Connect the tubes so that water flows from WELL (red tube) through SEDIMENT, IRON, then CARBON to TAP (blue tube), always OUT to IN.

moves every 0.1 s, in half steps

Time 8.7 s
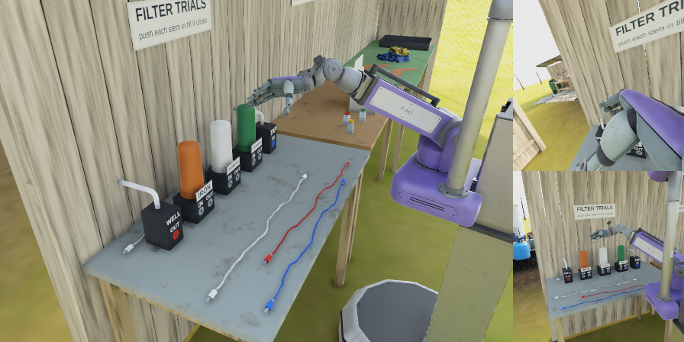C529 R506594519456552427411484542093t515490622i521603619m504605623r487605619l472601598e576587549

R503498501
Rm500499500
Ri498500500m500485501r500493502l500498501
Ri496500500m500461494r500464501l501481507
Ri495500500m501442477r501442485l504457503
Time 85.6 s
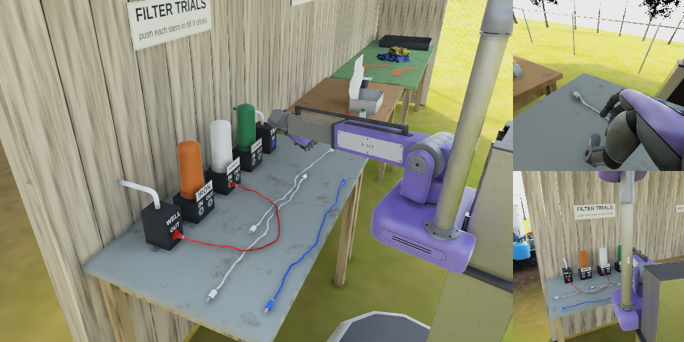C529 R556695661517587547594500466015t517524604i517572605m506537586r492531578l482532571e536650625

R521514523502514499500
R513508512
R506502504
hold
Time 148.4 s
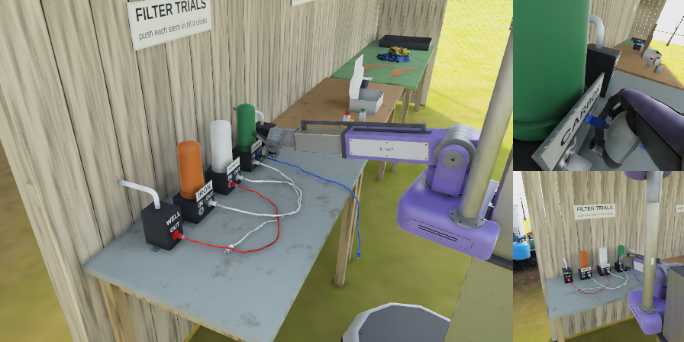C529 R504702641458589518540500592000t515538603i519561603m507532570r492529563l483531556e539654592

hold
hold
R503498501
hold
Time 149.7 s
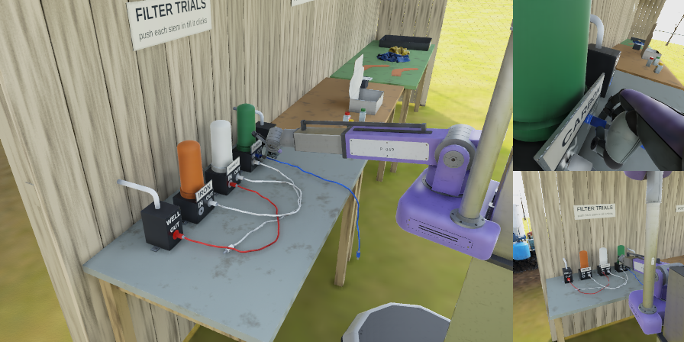C529 R504702641458589518540500592000t514538603i519561603m507532570r492529563l483531556e538654593

Rt501499500i500501500r500500499l500500499
Rt500499499r500500499l500500499
Rt500499499i500500499r500500499l501500500
Rt500499499i500501500l500500501
Rt499494499i499505500m500500502r500500502l500500502
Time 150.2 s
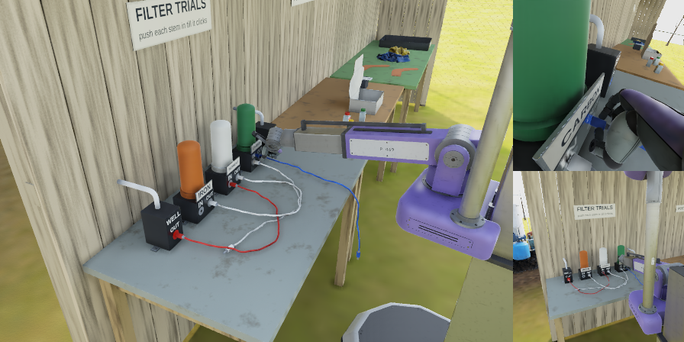C529 R504702641458589518540500592000t515535603i519564603m507532570r493529563l483531556e539654593

Rt501491500i499506501m500501508r499501507l500500505
Rt503492501m500502511r499500506l500500510
Rt503497501i500501501m500502511r499502510
R504488491i500498501m499503508l500501508
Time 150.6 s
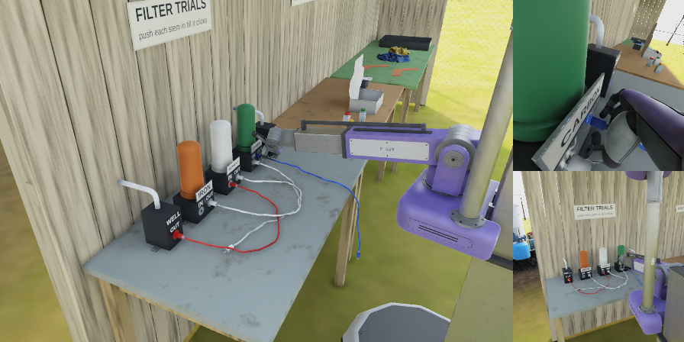C529 R504702641458589518540500592009t517527604i518569605m507534582r492530573l482531565e539654593

R511474477i500501501m499502506r499502506
R507462447500490500500t499494501i499505500l500502504
R492460414500478500500t499491502i499506500m500501502l500501502
R478466390501462502500t499494501l500501502
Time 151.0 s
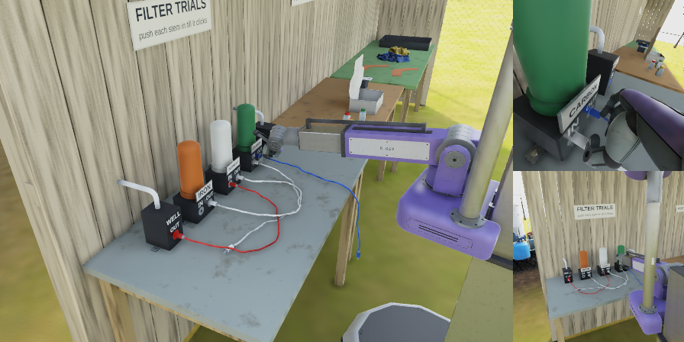C529 R504695630457589514532500595018t517521605i517573605m506536586r491531578l482532569e541649585

R471474380499450503500t500498500
R470480374499444503500
R468484366499442503500
R467488360499444503500l500500501
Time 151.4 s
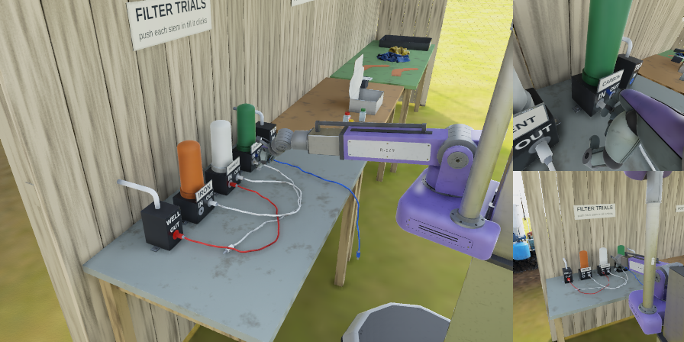C529 R498692608453589501502500600019t517521605i517574605m506536587r491532578l482532569e547646570

R467490360499446503500
R467492360499448503500
R469494359497448504500
R470496358497450504500
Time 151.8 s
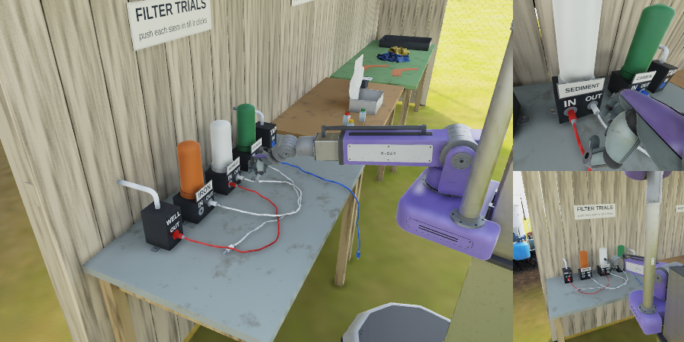C529 R491691578455588483464500593019t517521605i517574605m506536587r491532578l482532570e550645555

R472498357497450504500
R474498356496450502500
R475500358496450502500
R477500357496450502500
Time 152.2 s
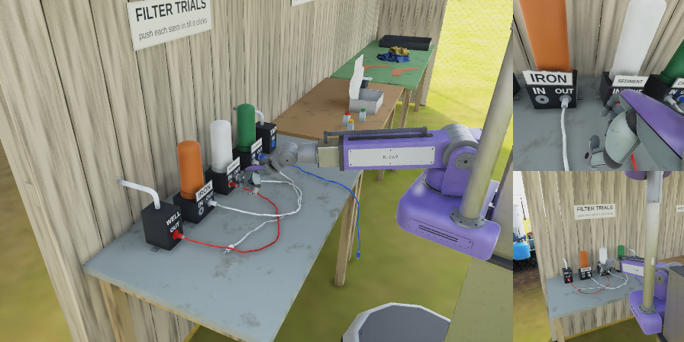C529 R486691550462587469437500578019t517521605i517574605m506536587r491532578l482532570e550645543

R479504358496448502500
R481504357496446502500
R481506357496444502500
R484508362496442502500
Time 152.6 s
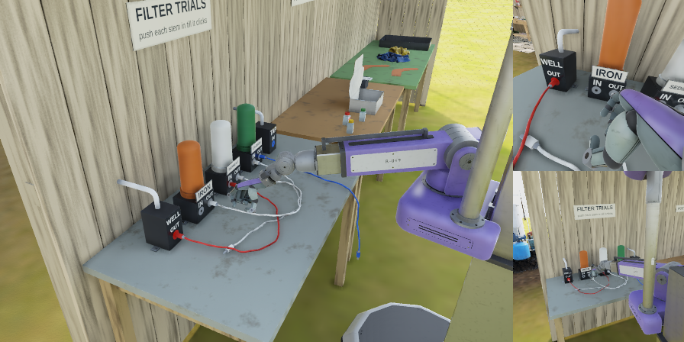C529 R483692522474587457414500552019t517521605i517574605m506536587r491532578l482532570e547646531

R487510370496442502500
R490512384496448502500
R493514398496458502500
R496516421496470502500
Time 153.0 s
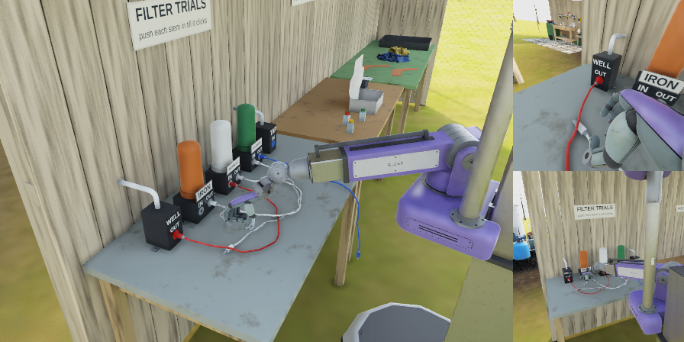C529 R481695501488586451403500523019t517521605i517574605m506536587r491532578l482532570e541649523

R499518449
R500516473497492499500
hold
hold
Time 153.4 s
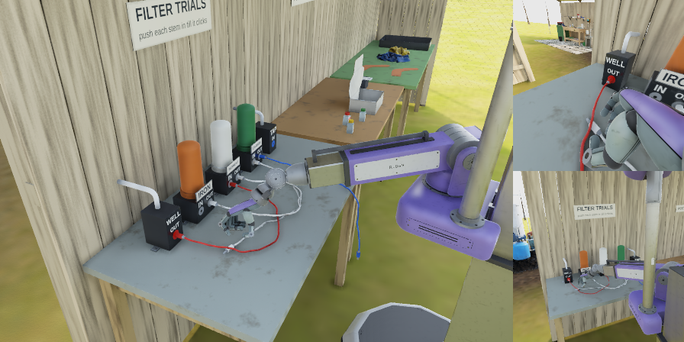C529 R481697496491586449402500518019t517521605i517574605m506536587r491532578l482532570e538651520

hold
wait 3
R502498504
hold
hold
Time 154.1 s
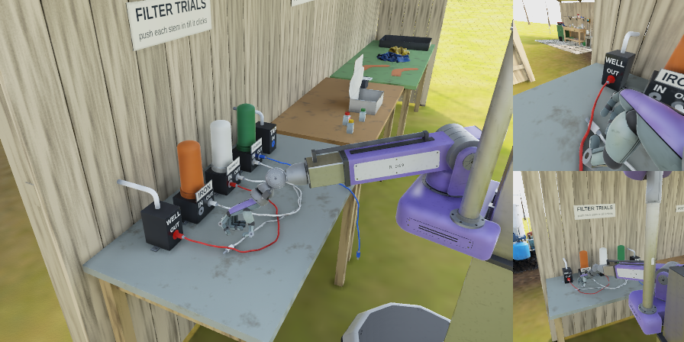C529 R481697496491586449402500518019t517521605i517574605m506536587r491532578l482532570e538652520

hold
R492506497500496500500
R481516494501490502500
R476532492501486502500
R477544494500484500500
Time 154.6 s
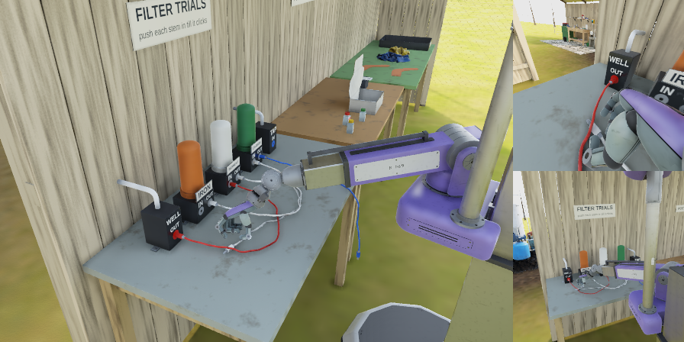C529 R478700495493586449401500513019t517521605i517574605m506536587r491532578l482532570e534654520

R485548497500488500500
R493544499t500501499i500498500
R500534500t500503499i500497499
R503522501t501509498i502491497m500499497r501499497l501500498
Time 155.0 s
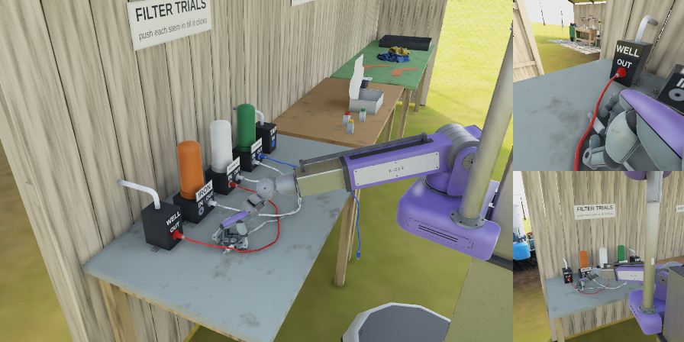C529 R476708494496586449400500507018t517522605i517573605m506536587r491532578l482532570e531662521

R503510501t500502500i500498500m500500501r501500500l501500501
R503504501t500499500i500502501m500500501
Rt499498501i499501502r500500501
Rt500502500i500497501
hold
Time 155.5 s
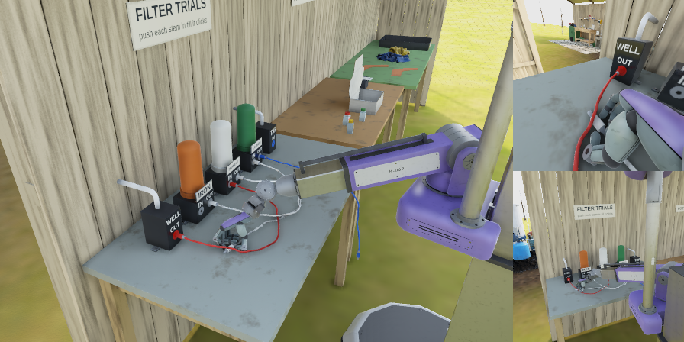C529 R476710494496586449400500507011t518525604i518568604m506536587r492531579l482532570e530663521

Rt500504500i500497501
Rt499504501i500497501
Ri500497501
Rt499503500i500496500
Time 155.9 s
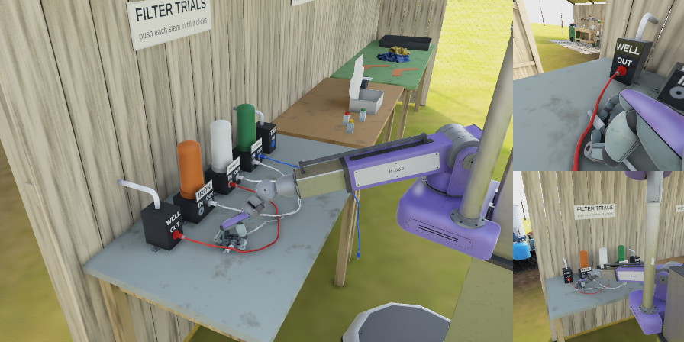C529 R476710494496586449400499507006t518529604i518565605m506536587r492531579l482532570e530663521

Rt499503500i500496500
Rt500505498i501494498m500500499r500500498
Rt501517491i503484490m500499497r500499496l501500497
Rt503527483i506476480m500498496l501499496
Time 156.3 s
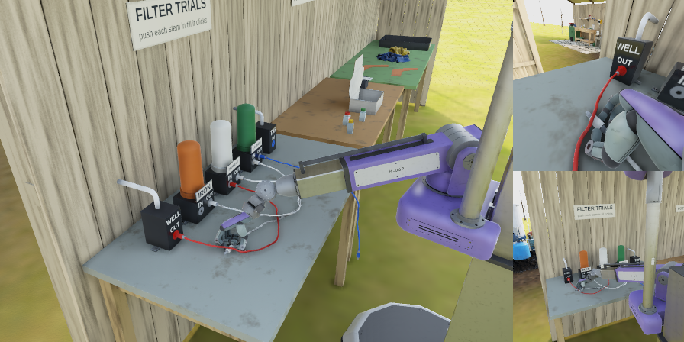C529 R476710494496586449400500507001t518532603i520560604m506536586r492531578l482532570e531663521

Rt503528482i505476478m500498496r500499496
Rt504528482i504475477m500498496r500499496l501499496
Rt505529481i506475479m500498496r500499496l502500496
Rm500499496r500499496l501500496
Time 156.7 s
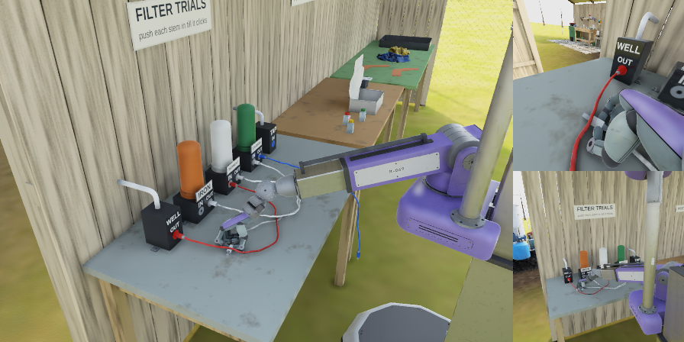C529 R476710494496586449400500507000t518535603i519559602m506533581r492530573l483531564e531663521

Ri506475478m500499496r500499496l501500496
Rt504527479m500499496r500499496l500499496
R500502500m500499496r500499496l500500497
R500494500m500499496r500499496l500500497
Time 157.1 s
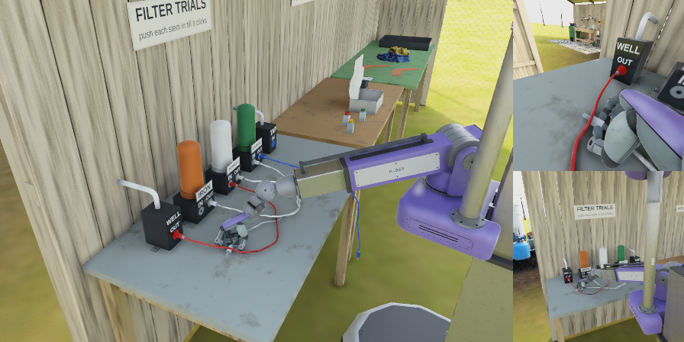C529 R476710494496586449400500507000t518536603i519560603m507532576r492529569l483530559e531663521

R499480503i506474476m500500496r500500496
R495460507500502500500
R490440516500508500500t504524483i506476480m500500497r500500496l500500499
R484434526500522500500t504520487i505478484m501500496r500500496l500500497
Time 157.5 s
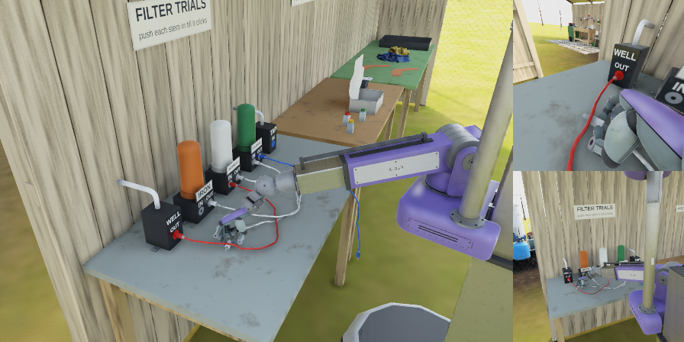C529 R475704496495586449400500509000t518537603i519560604m507532572r492528565l483531557e530658522

R481442534500540500500t503516490i504482488m501500496r500500496
R479456538500554500500t503513492i504484490
R479468538500560500500t503516489i505481486m500501500l501500501
R481476539500560500500t503519487i505478483r499500500
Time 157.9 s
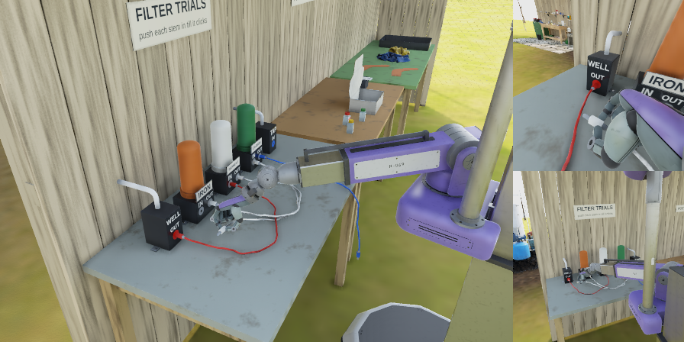C529 R470695502480586453408501539000t518536603i518561604m507532568r492528562l483531554e532650519

R481482539501560502500t503522485i506476480l501500502
R484486539503560501500t504524483i507474477
R485490541503562501500t504527480i507473474r500501500l500500502
R487494540502562499500
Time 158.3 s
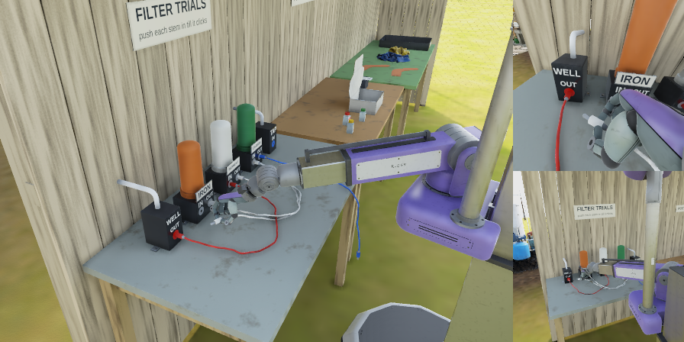C529 R466693510464586464429500571000t518536603i519560604m507532569r492528563l483531555e531648513

R487498540500562500500
R489500539500562500500t505527479
R492502538503562501500
R493504535502558499500
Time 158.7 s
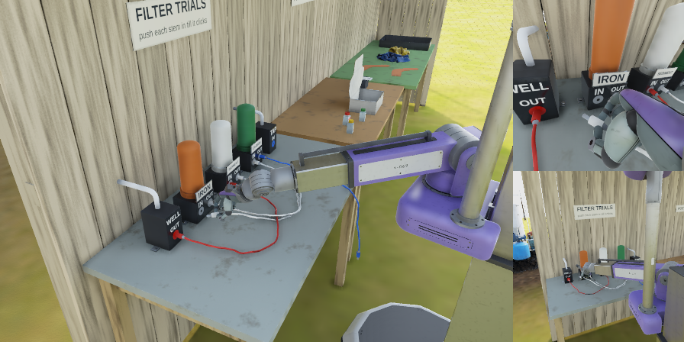C529 R463693518453586480462501593000t518536603i519560604m507532569r492529564l483531556e526648506

R495508530502556499500
R495508525502552499500
R497510524502550499500
R497510521501546497500
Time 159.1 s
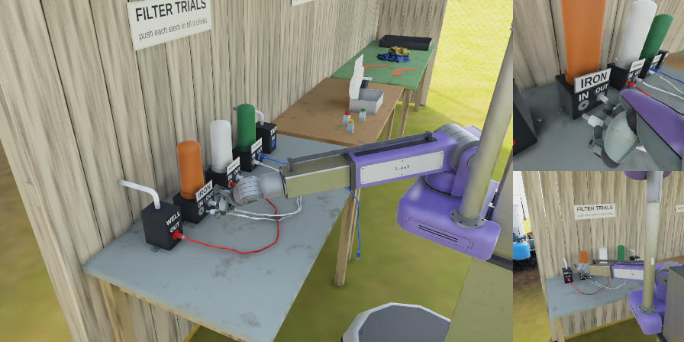C529 R462694524449586498496500600000t518536603i519560604m507532569r492529564l483531556e517650501

R497510517499544498500t505525481i507474476
R495510516500540500500t504522485i506477480r500500498l501500500
R493512517500538500500t503518489i505480485m500499499r500499498l501500499
R489518522499530498500t502514492i504483489
